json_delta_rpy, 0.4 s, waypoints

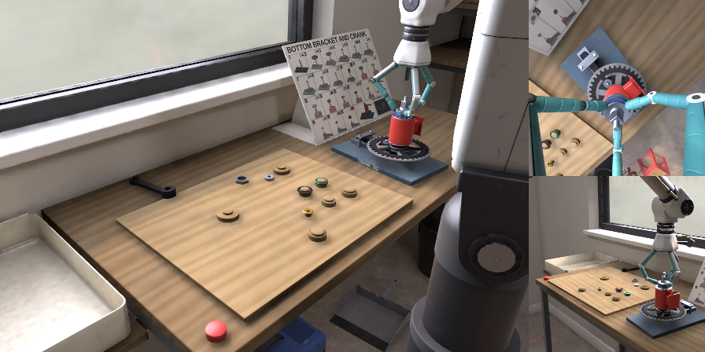R 158 -697 122, 1 0 -100, -99 17 -1, 33, tips 0 -22 166, 19 11 166, -20 13 166. Base. Camera 72 459 532, 33 -82 -46, -93 -38 0

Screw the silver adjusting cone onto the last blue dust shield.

{"arm": {"position": {"x": -0.8, "y": 0.6, "z": -1.6}, "rotation": {"roll": 0.1, "pitch": 0.0, "yaw": -16.5}, "grip": 0.10, "thumb": {"thumb_x": 0.0, "thumb_y": 9.6, "thumb_z": -4.1}, "index": {"index_x": -16.0, "index_y": -3.0, "index_z": -7.0}, "middle": {"middle_x": 15.8, "middle_y": -10.4, "middle_z": -8.8}}, "base": {"forward": -0.5, "left": -0.1, "turn_left": 0.0}}
